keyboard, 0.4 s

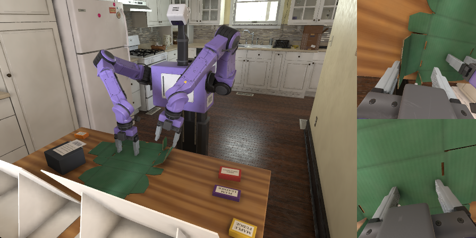R -246 568 910, 0 100 -1, -95 0 31, 80. L -60 480 850, -24 97 7, -92 -25 30, 70. Base. Camera 582, -1 41 91, 100 1 0

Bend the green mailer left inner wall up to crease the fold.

L> d14 f2 s27 k1 l4 x1
